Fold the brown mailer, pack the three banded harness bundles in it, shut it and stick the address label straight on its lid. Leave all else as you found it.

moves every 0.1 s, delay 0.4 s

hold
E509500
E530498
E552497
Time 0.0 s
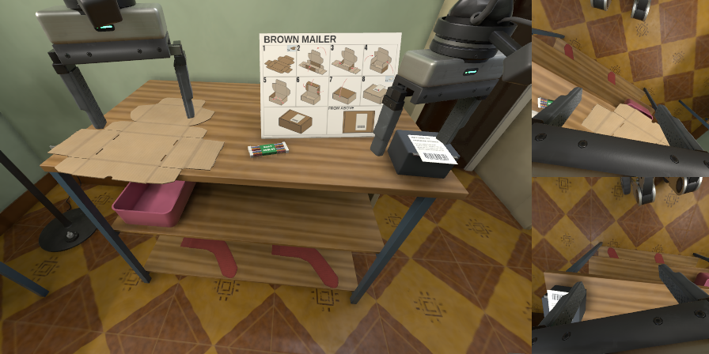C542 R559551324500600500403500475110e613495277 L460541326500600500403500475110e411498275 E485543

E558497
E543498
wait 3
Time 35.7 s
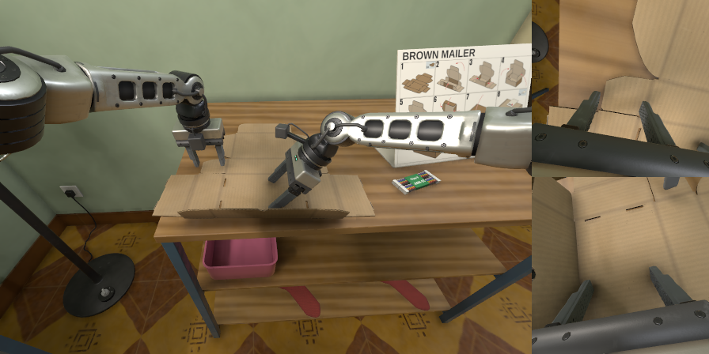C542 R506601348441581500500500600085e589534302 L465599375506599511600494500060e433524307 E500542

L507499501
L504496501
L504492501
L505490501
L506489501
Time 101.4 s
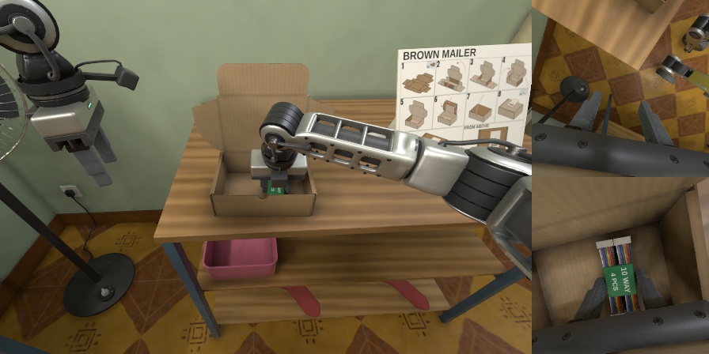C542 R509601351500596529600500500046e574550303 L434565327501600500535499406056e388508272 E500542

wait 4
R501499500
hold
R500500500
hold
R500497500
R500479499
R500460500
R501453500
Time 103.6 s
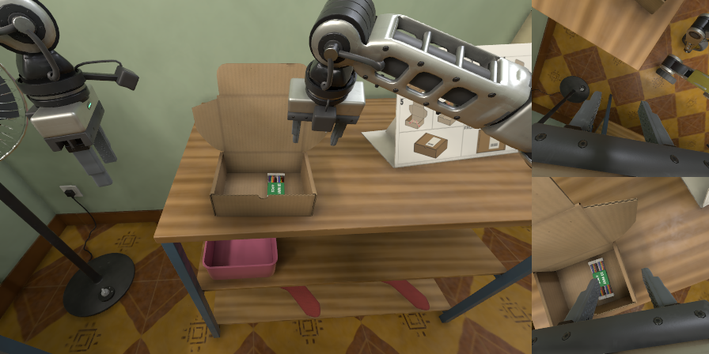C542 R527564349505592538599500487063e588534301 L434565327501600500535499406056e388508272 E500542

R536462530511508495503
R533461536511507494500
R530460540512508494504
R528460542512508494500
R528460542512507493504
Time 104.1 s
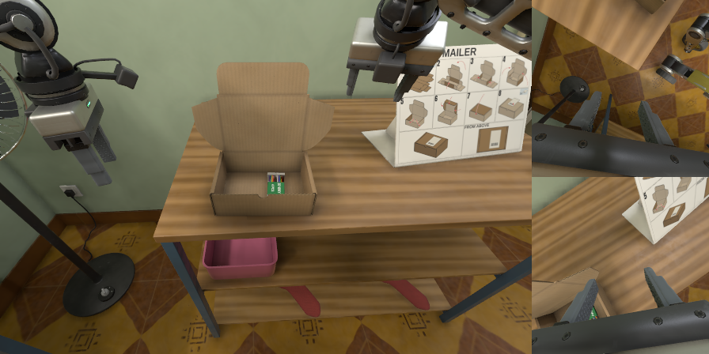C542 R552542355519583552594500466070e601522293 L434565327501600500535499406056e388507272 E500542

R528460542512507493500
R528460542512507494509
R528459543512507494500
R526462539512507494500
R515476524508504496500
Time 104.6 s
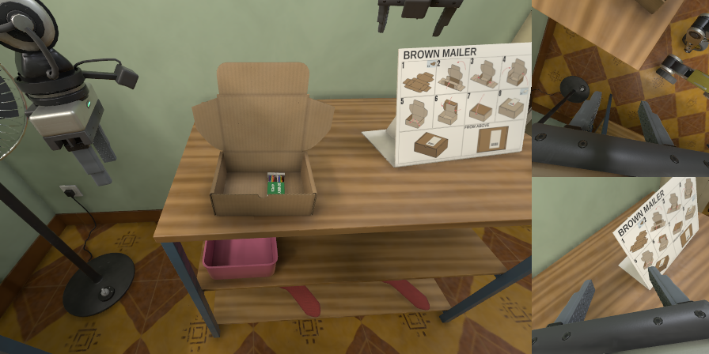C542 R571518379538566565587498451081e596513295 L434565327500600500535500406056e388507272 E500542

hold
hold
hold
hold
hold
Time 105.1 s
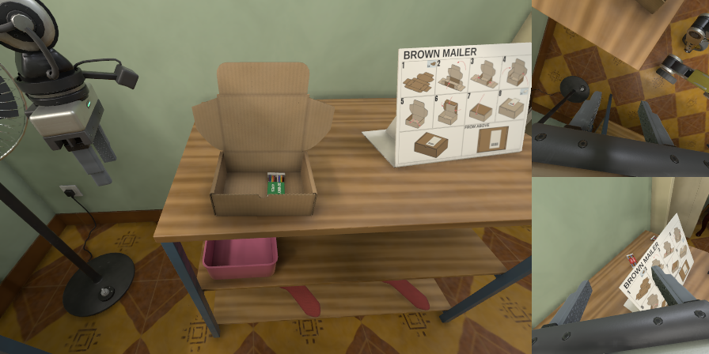C542 R584501396550552570581500442090e582506299 L434565327500600500535499406056e388507272 E500542

R499500501
hold
R499501501
hold
hold
hold
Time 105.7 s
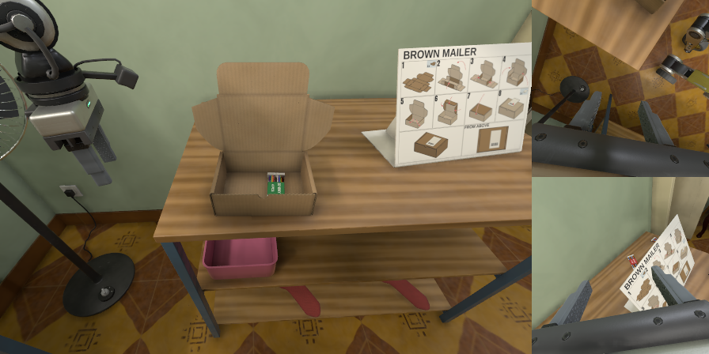C542 R583501396550550570581500442090e582506299 L434565327501600500534499406056e388508272 E500542

R489507478492494497500 L497497493
R478515457483487494500 L494494487500500501505
R475517448480484492500 L493492484
R474518448479484492500 L493493484500500500511
R474519448479485493500 L493493485
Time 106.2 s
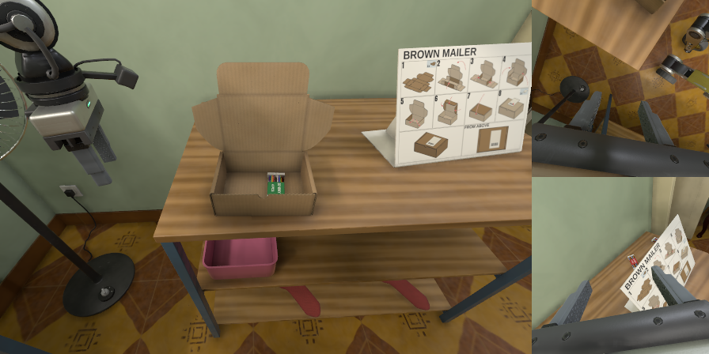C542 R583501397550550570582500442090e582506299 L434565327501600500535499406056e388507272 E500542

R474518448479485493500e512488488 L493493484500500500526
R473519451479484493500e508479486 L493493484
R470521454479484493500e502478488 L493494486
R466524461481482495500e498480490 L496496492
R462526467484480498500e497484492
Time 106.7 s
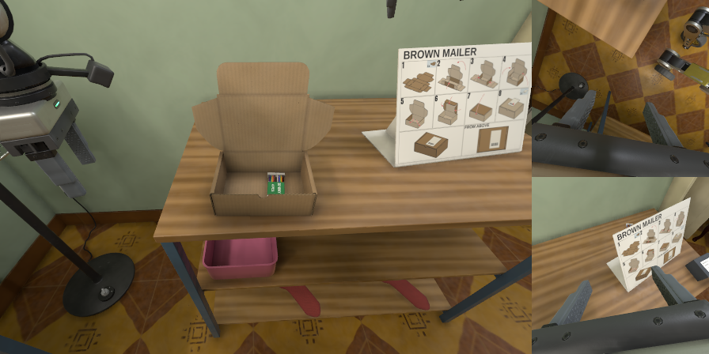C542 R568512368539569561592471475090e595507293 L430561319500600500534500406086e383509265 E500542

R458528473485479500500e494493500
R455530477486478501500e490502508
R454531478486478501500
R454530478486478501496
R454529478487478501500
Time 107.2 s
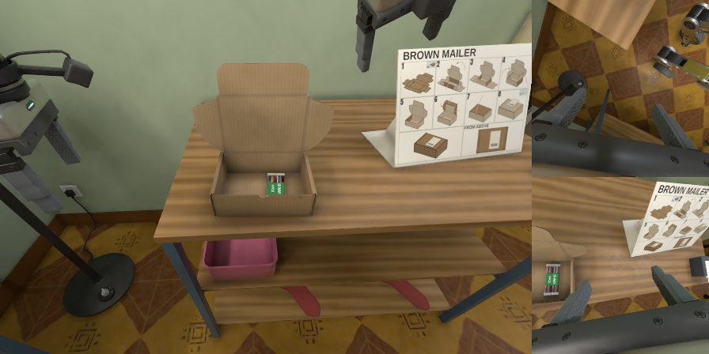C542 R552523348529583548590460514090e596497287 L428559314500600500535500406098e381511260 E500542

R455529478487478500500
R456529478487478500500
R455529478487479501500
R456529478487479501500
R456529478487478501492
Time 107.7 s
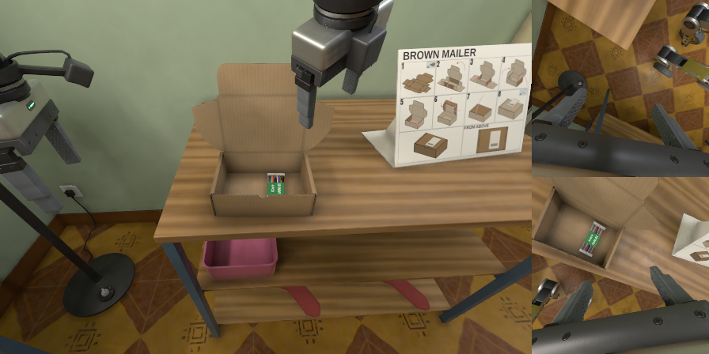C542 R525541334510594531573472563086e588500294 L428559314500600500534500406098e381511260 E500542

R457528478487478501500
R460526479488480500500
R475516487493488500500
R492505496
R500500500500500501500
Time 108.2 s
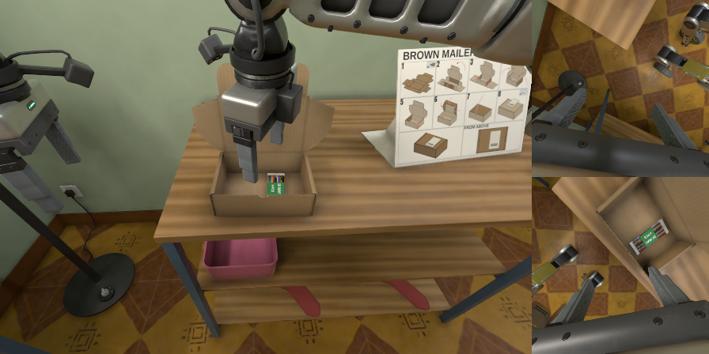C542 R500557322501600509540492591078e572509303 L428559314500600500534500406098e381511260 E500542

hold
hold
hold
hold
hold
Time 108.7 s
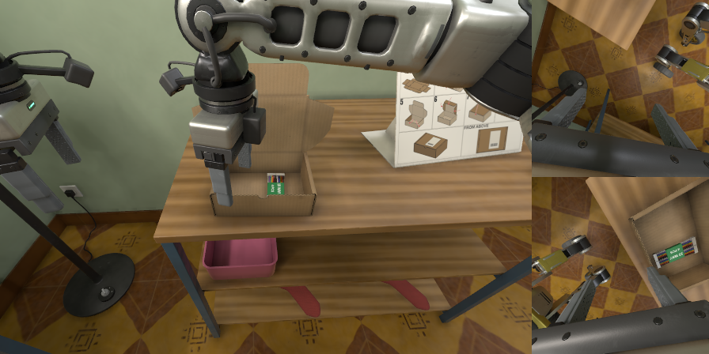C542 R491563318500600500525500597078e562514305 L428559314500600500534500406098e381511260 E500542

hold
R501499500
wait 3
B500500499
B500500494
B500500486
B500500479
R501500500 L501500500 B500500472
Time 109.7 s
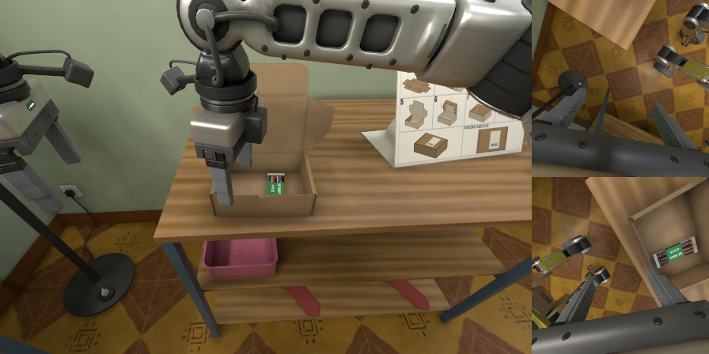C542 R492562318500600500526500597078e563514305 L428559314500600500535500406098e381511260 E500542

B500500466
B500500459
B500500453
B500500448
R501500500 B500500442
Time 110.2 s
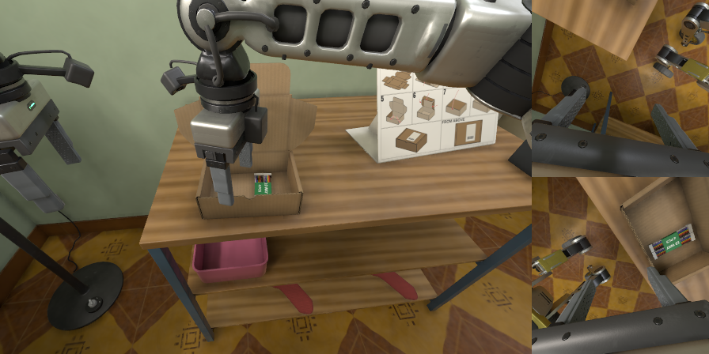C542 R492562318500600500526500597078e562514306 L428559314500600500535500406098e380511258 E500542

B500500437
L501500501 B500500433
B500500429
B500500426
B500500423
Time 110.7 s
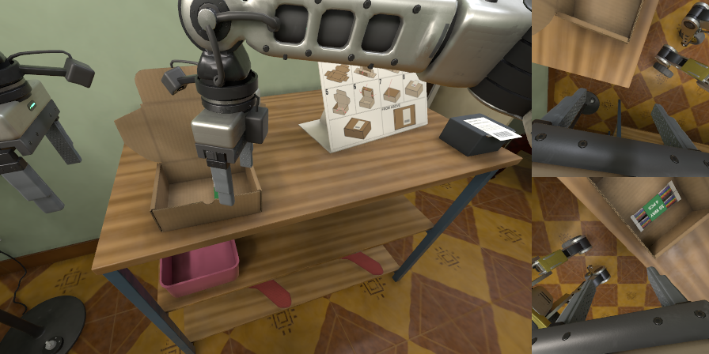C542 R492562318500600500526500597078e563514305 L428559314500600500534500406098e381511260 E500542

B500500420
B500500418
B500500418
B500500418
B500500418
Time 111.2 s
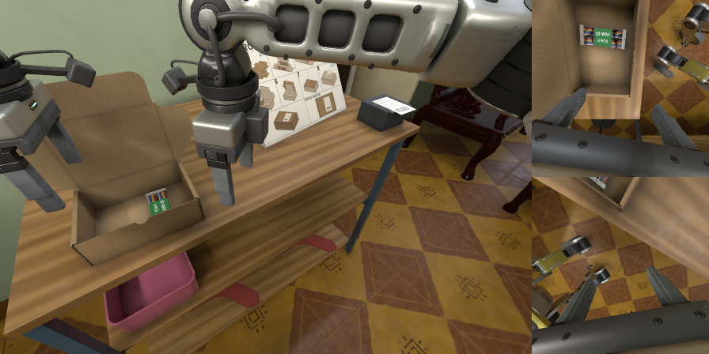C542 R492562318500600500526500597078e560514307 L428559314500600500534500406098e380511256 E500542

B500500418
B500500419
B500500422
B500500425
B500500428
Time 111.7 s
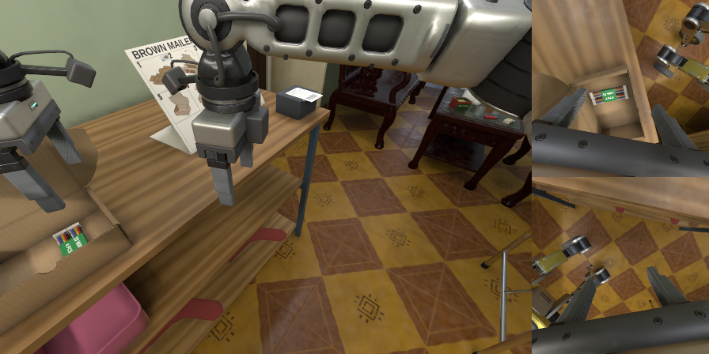C542 R492562318499600500526500597078e560514307 L428559314500600500534500406098e380511256 E500542

B500500431
B500500435
B500500440
B500500446
B500500451
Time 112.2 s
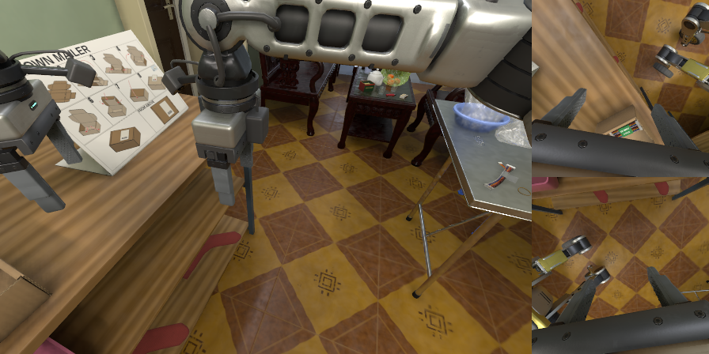C542 R492562318499600500526500597078e561514307 L428559314500600500534500406098e380511257 E500542

B500500457
L499500499 B500500463
B500500470
R499500500 B500500477
B500500484
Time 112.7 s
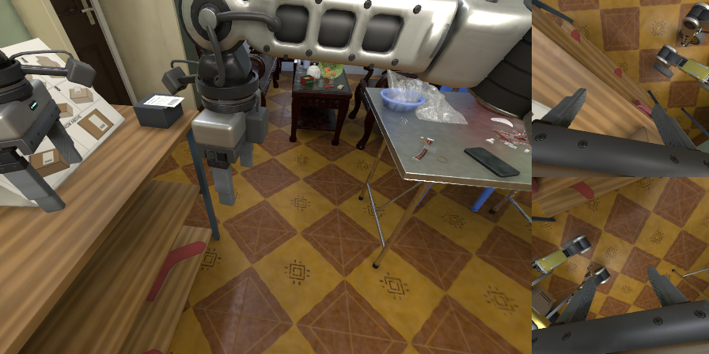C542 R492562318499600500526500597078e562514306 L428559314500600500534500406098e380511258 E500542

B500500491
hold
hold
hold
B502500499
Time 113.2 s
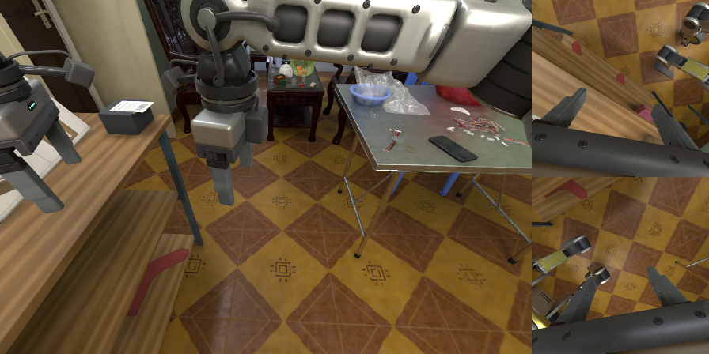C542 R492562318500600500526500597078e562514305 L428559314500600500534500406098e380511259 E500542

B505500499
B509500500
B514500500
B518500500
B522500500
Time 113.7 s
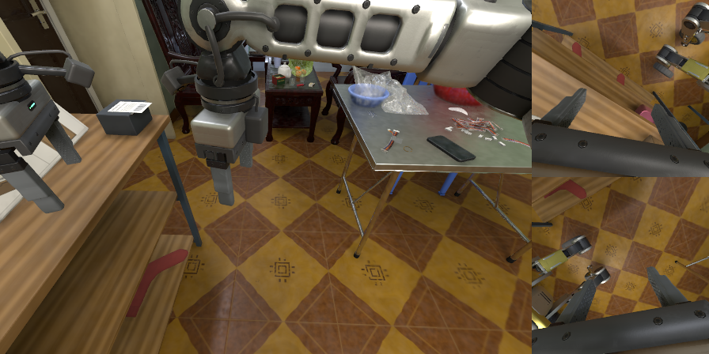C542 R492562318500600500526500597078e563514305 L428559314500600500534500406098e381511260 E500542

B526500500
B530500500
B533500500
B537500500
B541500500
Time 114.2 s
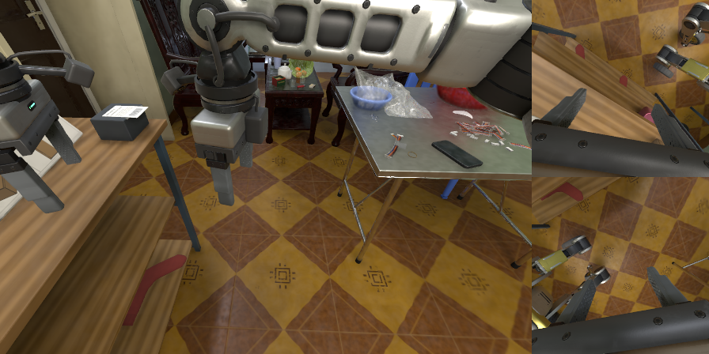C542 R492562318500600500526500597078e563514304 L428559314500600500534500406098e381511258 E500542

B544500500
B547500500
B551500500
B554500500
B557500499
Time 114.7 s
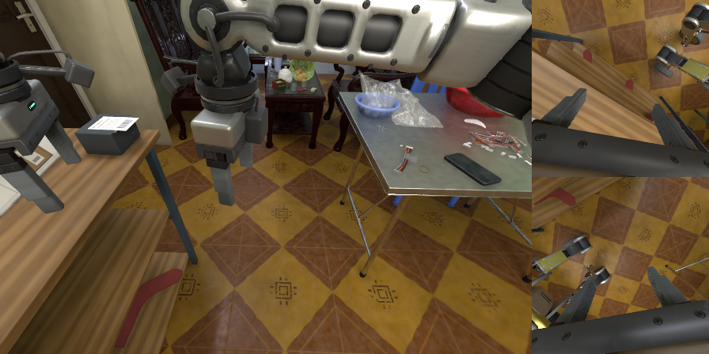C542 R492562318500600500526500597078e563514303 L428559314500600500535500406098e381511257 E500542

B559500499
B562500500
B564500500
B566500500
B568500500
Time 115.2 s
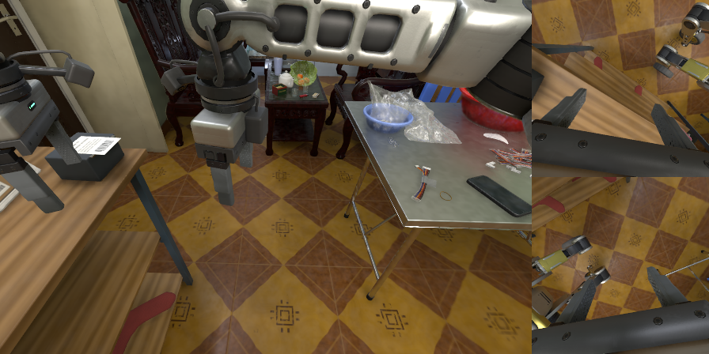C542 R492562318500600500526500597078e563514302 L428559314500600500534500406098e381511257 E500542

B569500500
B571500500
B572500500
B573500500
B574500499
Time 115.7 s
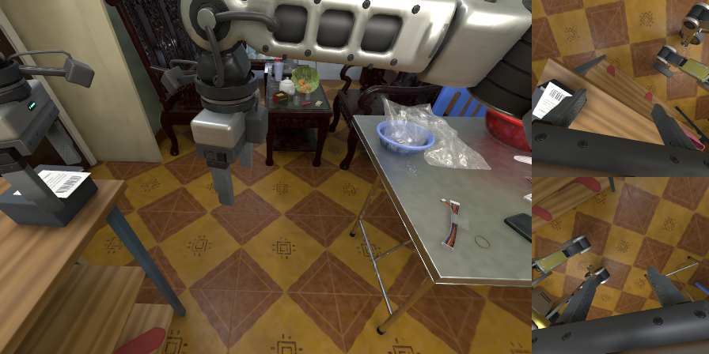C542 R492562318500600500526500597078e563514302 L428559314500600500534500406098e381511256 E500542

B574500499
B574500500
B574500500
B574500500
B574500500
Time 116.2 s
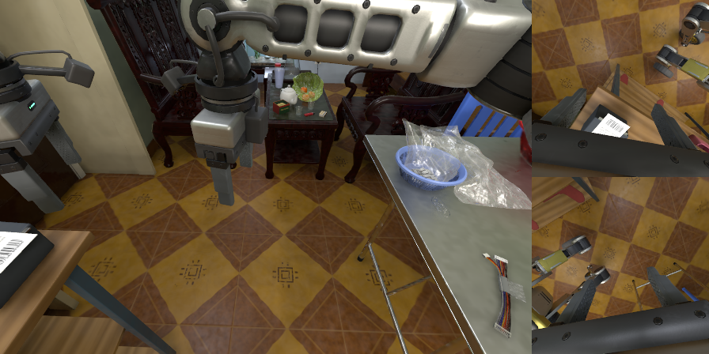C542 R492562318500600500526500597078e563514301 L428559314500600500534500406098e381511256 E500542

B573500500
B572500500
B571500500
B569500500
B567500499
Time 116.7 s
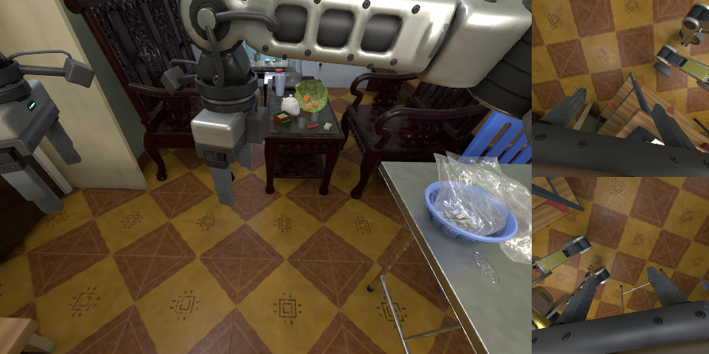C542 R492562318500600500526500597078e563514301 L428559314500600500534500406098e381511256 E500542

B566500499
B564500500
B561500500
B559500500
B556500500
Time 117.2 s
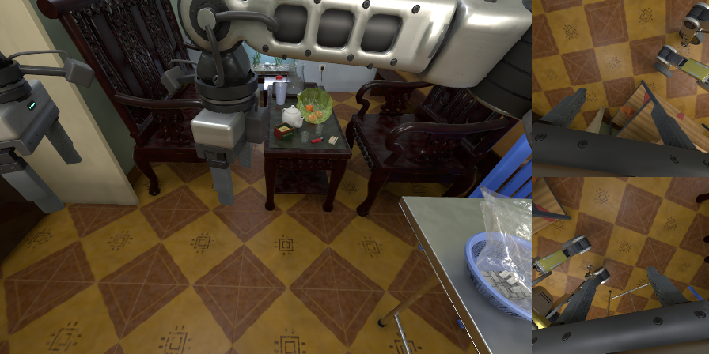C542 R492562318500600500526500597078e563514302 L428559314500600500534500406098e381511256 E500542

B553500500
B550500500
B548500500
B544500500
B540500500
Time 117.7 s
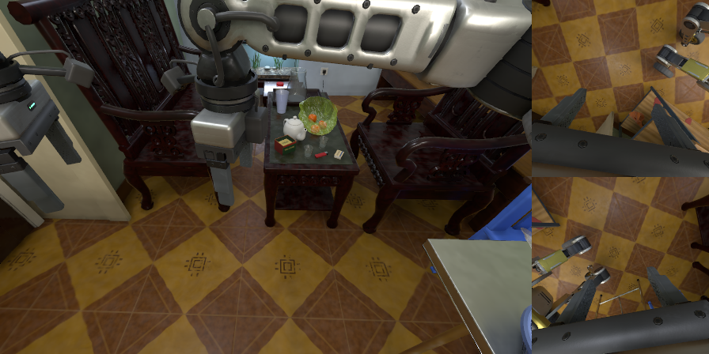C542 R492562318500600500526500597078e563514305 L428559314500600500534500406098e381511260 E500542

B537500500
B533500500
B529500500
B525500499
B521500499
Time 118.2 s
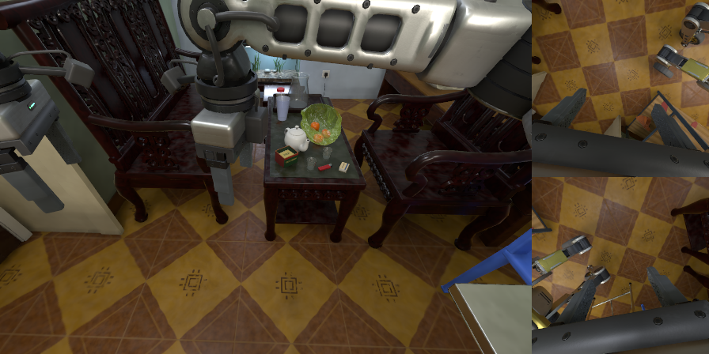C542 R492562318500600500526500597078e563514303 L428559314500600500534500406098e381511258 E500542

B517500500
B513500501
B509500500
B505500500
B502500501
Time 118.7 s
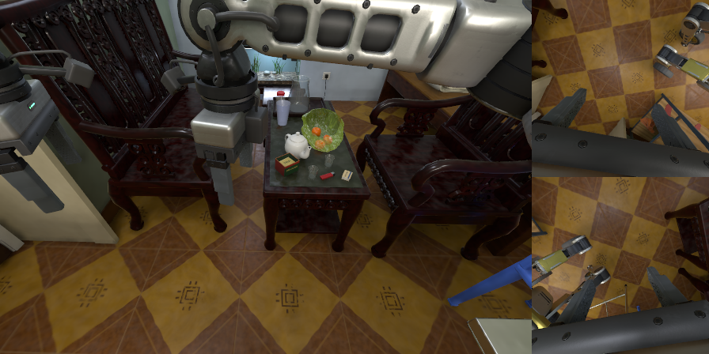C542 R492562318500600500526500597078e563514304 L428559314500600500534500406098e381511259 E500542

B502500505
B504500511
B508500517
B511500522
B513500528
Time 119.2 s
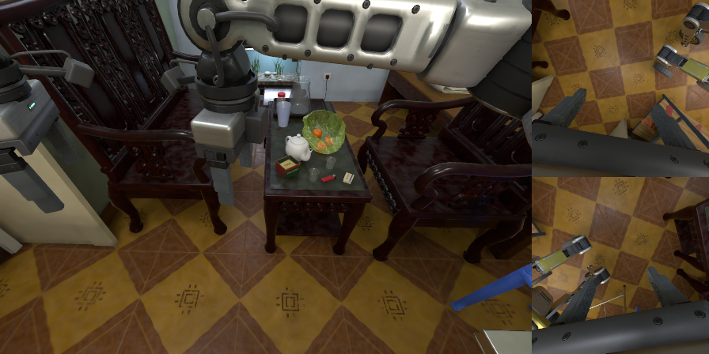C542 R492562318500600500526500597078e563514305 L428559314500600500535500406098e381511260 E500542

L499500500 B515500533
R499500500 B517501538
B520501543
B522501548
L500500500 B524501553
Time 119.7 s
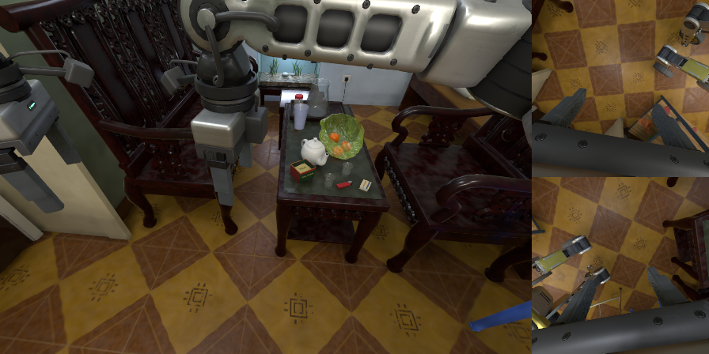C542 R492562318500600500526500597078e564514304 L428559314500600500534500406098e381511261 E500542

B526501557
B528501561
B529502565
B531502569
L499500499 B533502572
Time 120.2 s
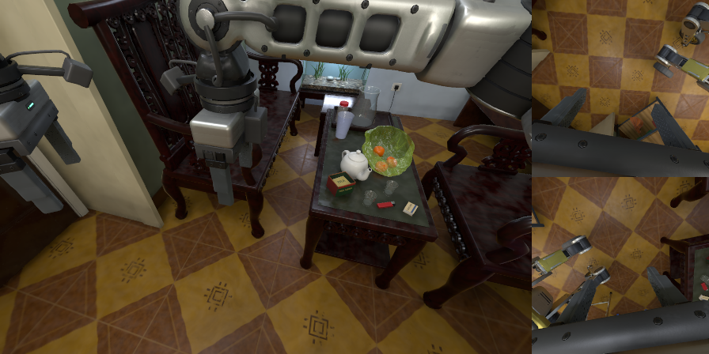C542 R492562318500600500526500597078e564514303 L428559314500600500535500406098e381511261 E500542

B534502574
R499500500 B535503577
B536503579
B536503581
B537503582
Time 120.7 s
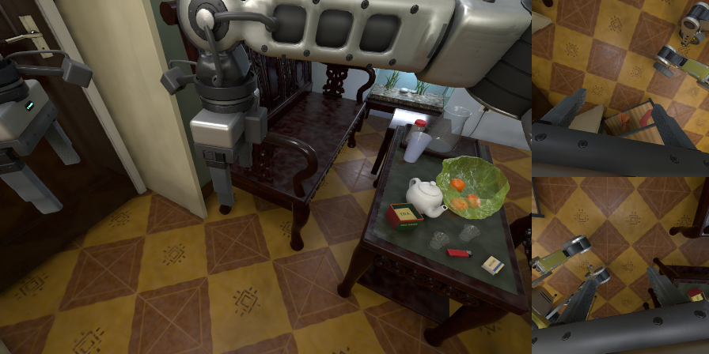C542 R492562318500600500526500597078e565514302 L428559313500600500535500406098e381511261 E500542

B538503584
B538503584
B538503584
B538503584
B538503584
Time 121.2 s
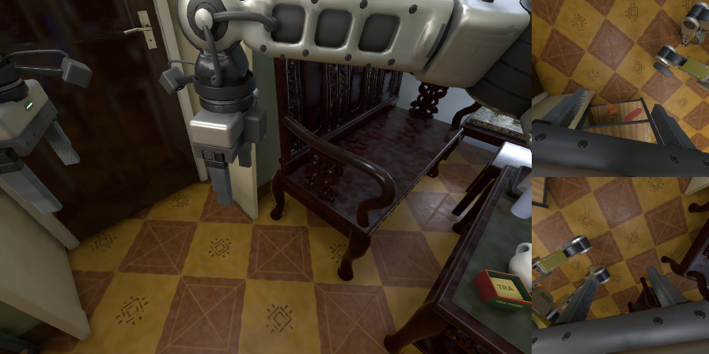C542 R491562318500600500526500597078e565514301 L428559313500600500535500406098e382511261 E500542

B537503583
B537503581
B536502580
B535502578
B534502575
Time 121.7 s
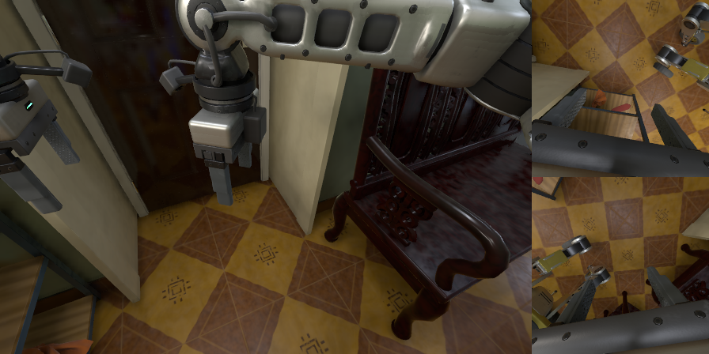C542 R491562318500600500526500597078e565514301 L428559313500600500535500406098e382511261 E500542

B533503572
B531502569
B530502566
B528502562
B526501558
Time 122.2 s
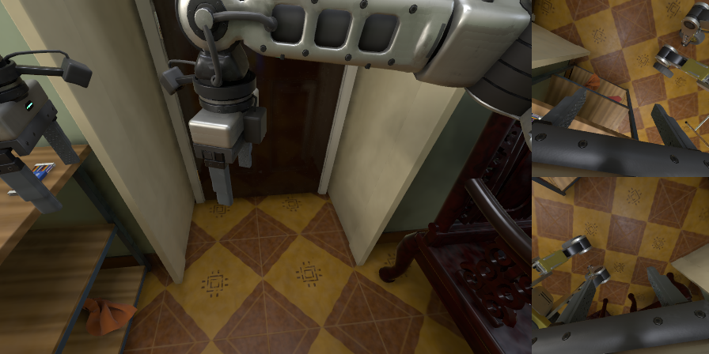C542 R491562318500600500526500597078e565514302 L428559313500600500535500406098e381511261 E500542

B524501554
L501500500 B522501550
R501500500 B520501545
B518500539
B516500534
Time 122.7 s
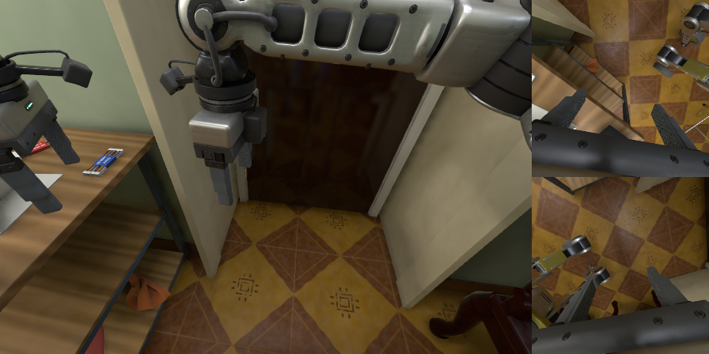C542 R491562318500600500526500597078e562514305 L428559313500600500534500406098e381511259 E500542

B514500529
L500500500 B511501524
B508501518
B505500513
R501500500 L501500500 B503500507
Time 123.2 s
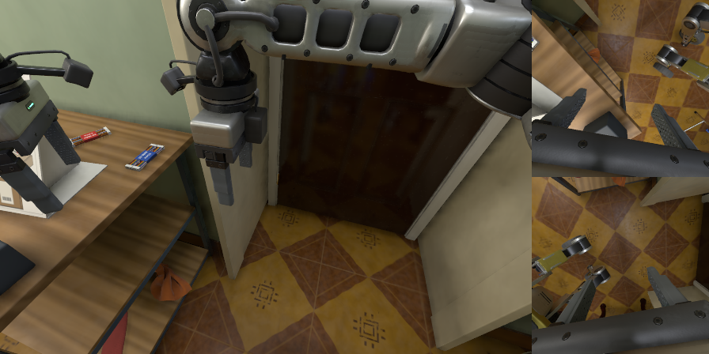C542 R492562318500600500526500597078e563514304 L428559314500600500535500406098e381511260 E500542

hold
hold
hold
L501509522503490498500
L501519545506480495500
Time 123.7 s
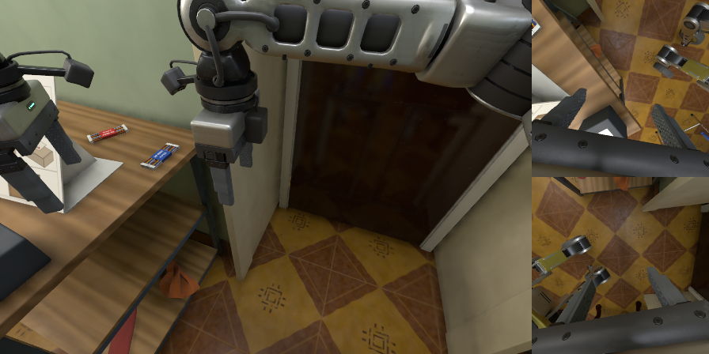C542 R492562318500600500526500597078e563514305 L428559314500600500535500406098e381511260 E500542

L501523554507476494500
L501522554507476495500e513499524
L501521553507476495500e515500525
L500521554508476495500e516502525
L499521554508476495500
L498520554508476494500
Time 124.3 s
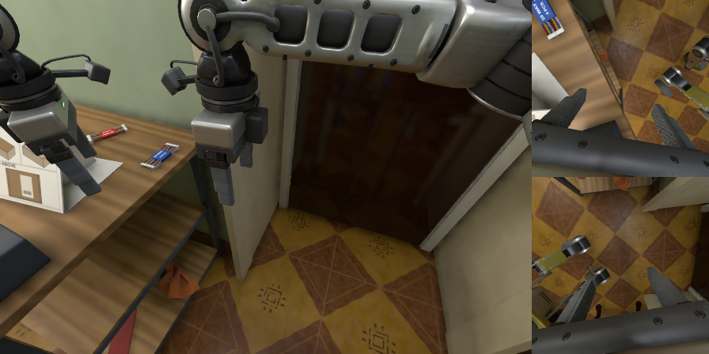C542 R492563318500600500526500597078e563514305 L428566329505600507556503417098e384511267 E500542

L497520555508476494500
L495519555508476495480
L495518555508476495500
L496517551508478495500
L497511531506486497500
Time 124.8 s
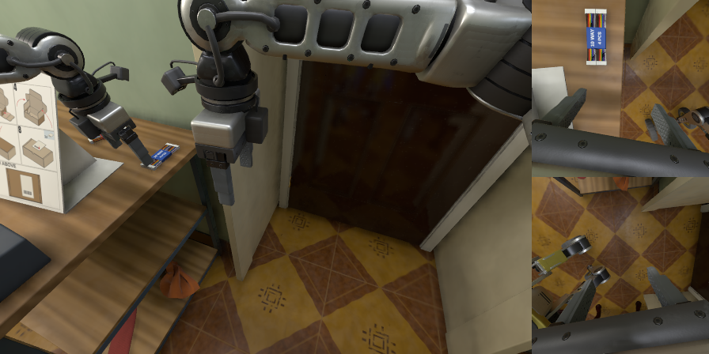C542 R492562318500600500526500597078e563514305 L428577358508597522587504451098e393513282 E500542

L499503511
hold
hold
hold
hold
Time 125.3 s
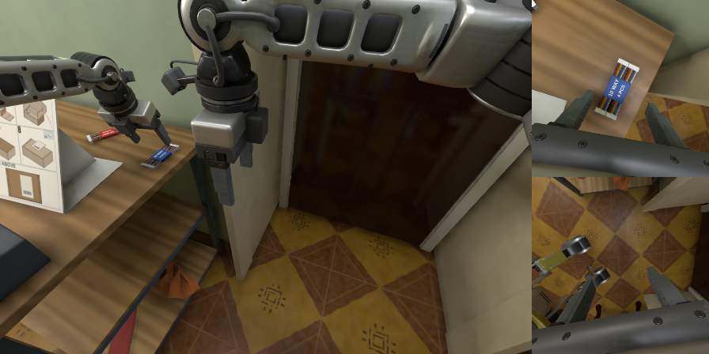C542 R492563318500600500526500597078e563514305 L426586384505593536599500487078e407522295 E500542

L500510502
L500521505
L500525505
L500522505
L500520504
